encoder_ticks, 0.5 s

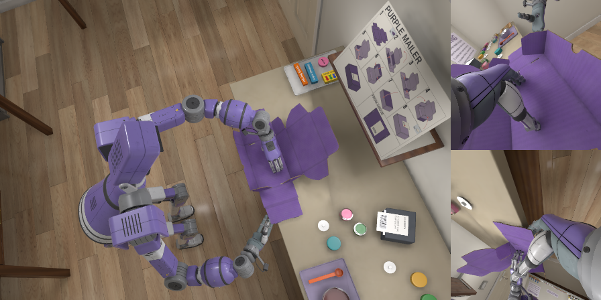R joints 31 31 14 101 87 -64 120, 538 -259 51, 66 71 25, 17 18 -97, 96, tips 15 -12 123, 21 105 124, 5 106 125, -12 106 122. L joints 110 16 -86 49 115 -61 -65, 630 8 15, 1 -2 -100, -7 100 -3, 96, tips 15 10 122, 21 -106 124, 4 -106 125, -13 -107 122. Torso joints 334. Base. Camera 520 -507 1599, -4 37 -93, 95 -28 -15
2397,2397,2213,3200,3036,1314,3418,96,15,-12,123,21,105,124,5,106,125,-12,106,122,3299,2227,1065,2600,3357,1352,1314,96,15,10,122,21,-106,124,4,-106,125,-13,-107,122,334,0,0,2048

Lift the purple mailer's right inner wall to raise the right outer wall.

2606,2473,2136,3057,3167,1136,3366,96,15,-12,123,21,105,124,4,107,126,-12,107,122,3293,2221,1060,2587,3354,1349,1308,86,15,8,123,21,-106,124,4,-101,126,-13,-107,122,334,0,0,2048
